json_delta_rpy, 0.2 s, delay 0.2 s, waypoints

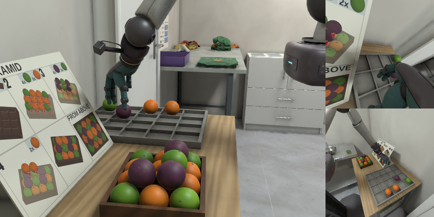R 614 12 957, -1 0 -100, 70 -72 -1, 65, tips 15 7 125, 24 87 126, 6 87 126, -10 40 66, -21 39 59. Base. Camera 306 929 1205, 18 -95 -27, -98 -19 1

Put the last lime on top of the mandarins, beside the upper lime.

{"arm": {"position": {"x": 51.6, "y": -111.6, "z": -5.5}, "rotation": {"roll": 0.1, "pitch": -0.6, "yaw": -1.6}, "thumb": {"thumb_x": 0.0, "thumb_y": -0.2, "thumb_z": 0.0}, "index": {"index_x": 0.0, "index_y": 0.2, "index_z": 0.0}, "middle": {"middle_x": 0.0, "middle_y": 0.2, "middle_z": 0.0}, "ring": {"ring_x": -0.1, "ring_y": -0.1, "ring_z": -0.1}, "little": {"little_x": -0.5, "little_y": 0.6, "little_z": -0.4}}, "base": {"forward": -0.2, "left": 0.5, "turn_left": 0.0}}
